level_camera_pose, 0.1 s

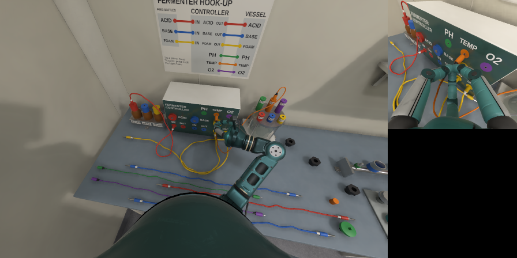R 110 511 418, -45 37 81, 87 37 32, 0, tips 0 -7 153, 5 3 154, -6 4 153. Base. Camera 695, 0 79 61, 100 0 0
R527628355455537581587537532000t500500500i500500500m500500500 B500500500

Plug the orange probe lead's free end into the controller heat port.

R527628356455537581587537532008t500515492i481489487m517490488
